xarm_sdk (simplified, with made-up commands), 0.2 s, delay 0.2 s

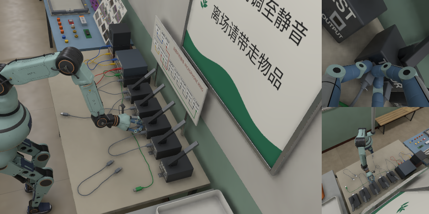R 621 -221 48, 91 0 -41, 19 -89 42, 5, tips 0 -14 145, 1 0 139, -10 12 145. Base. Camera 127 -1348 1358, 34 64 -69, 93 -36 13
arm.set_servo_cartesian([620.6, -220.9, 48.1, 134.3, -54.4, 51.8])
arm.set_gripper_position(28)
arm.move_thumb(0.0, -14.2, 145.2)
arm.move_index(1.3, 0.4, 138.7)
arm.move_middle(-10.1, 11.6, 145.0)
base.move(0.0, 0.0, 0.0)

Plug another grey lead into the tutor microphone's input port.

arm.set_servo_cartesian([621.9, -220.1, 47.2, 134.2, -54.3, 51.9])
arm.set_gripper_position(78)
arm.move_thumb(0.0, -19.2, 145.2)
arm.move_index(5.3, 3.4, 139.7)
arm.move_middle(-13.7, 12.7, 144.9)
base.move(-0.1, 0.0, 0.0)
